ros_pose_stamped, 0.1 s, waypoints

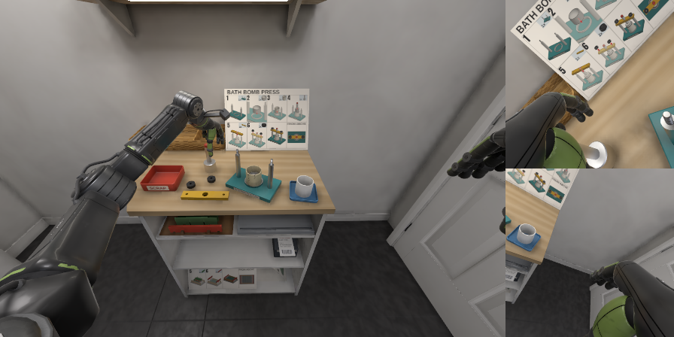R 390 -232 303, 0 0 -100, 100 0 0, 96, tips 15 -12 123, 21 106 124, 4 106 125, -13 107 122, -28 104 102. L 659 357 129, 0 0 -100, -100 -9 0, 79, tips 15 0 124, 24 -94 125, 6 -94 125, -10 -40 66, -22 -39 60. Camera 105 27 494, 76 24 -60, 30 -95 0
right_pose: {position: {x: 0.3898, y: -0.2319, z: 0.3033}, orientation: {x: -0.707, y: -0.707, z: -0.001, w: 0.001}}
right_gripper: {position: 0.0960}
right_thumb: {thumb_x: 0.0150, thumb_y: -0.0120, thumb_z: 0.1231}
right_index: {index_x: 0.0211, index_y: 0.1056, index_z: 0.1242}
right_middle: {middle_x: 0.0040, middle_y: 0.1062, middle_z: 0.1253}
right_ring: {ring_x: -0.0125, ring_y: 0.1067, ring_z: 0.1216}
right_little: {little_x: -0.0281, little_y: 0.1044, little_z: 0.1022}
left_pose: {position: {x: 0.6589, y: 0.3569, z: 0.1292}, orientation: {x: 0.738, y: -0.675, z: 0.002, w: 0.000}}
left_gripper: {position: 0.0793}
left_thumb: {thumb_x: 0.0150, thumb_y: 0.0003, thumb_z: 0.1245}
left_index: {index_x: 0.0242, index_y: -0.0942, index_z: 0.1254}
left_middle: {middle_x: 0.0063, middle_y: -0.0939, middle_z: 0.1255}
left_ring: {ring_x: -0.0099, ring_y: -0.0402, ring_z: 0.0656}
left_little: {little_x: -0.0215, little_y: -0.0388, little_z: 0.0596}

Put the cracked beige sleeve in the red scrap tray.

right_pose: {position: {x: 0.3906, y: -0.2326, z: 0.3029}, orientation: {x: -0.707, y: -0.707, z: 0.001, w: 0.000}}
left_pose: {position: {x: 0.6484, y: 0.3049, z: 0.1256}, orientation: {x: 0.708, y: -0.706, z: 0.000, w: -0.001}}
left_thumb: {thumb_x: 0.0151, thumb_y: 0.0002, thumb_z: 0.1245}
left_index: {index_x: 0.0242, index_y: -0.0944, index_z: 0.1254}
left_middle: {middle_x: 0.0063, middle_y: -0.0940, middle_z: 0.1255}
left_ring: {ring_x: -0.0100, ring_y: -0.0403, ring_z: 0.0653}
left_little: {little_x: -0.0207, little_y: -0.0395, little_z: 0.0597}
